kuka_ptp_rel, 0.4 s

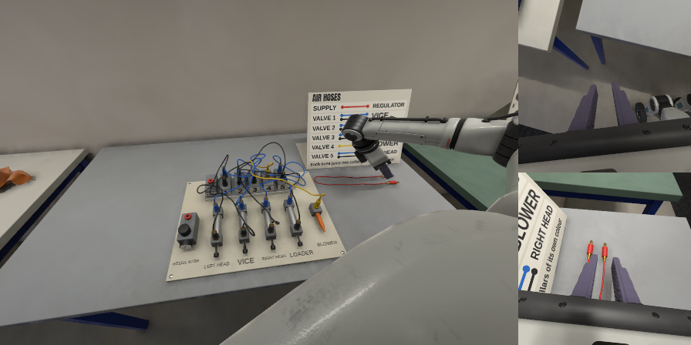R joints 80 82 -100 93 54 -101 -47, 299 -670 66, -35 -62 -71, -87 49 1, 27. L joints 68 130 -62 136 104 -68 -170, 268 460 195, 34 0 -94, 0 -100 0, 27. Torso joints 342. Base. Head -30 45. Camera 141 -41 514, 61 -35 -71, -50 -87 0

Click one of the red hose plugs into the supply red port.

R: PTP_REL {A1 -0.91, A2 1.09, A3 -0.45, A4 0.18, A5 -1.04, A6 2.13, A7 -0.39}
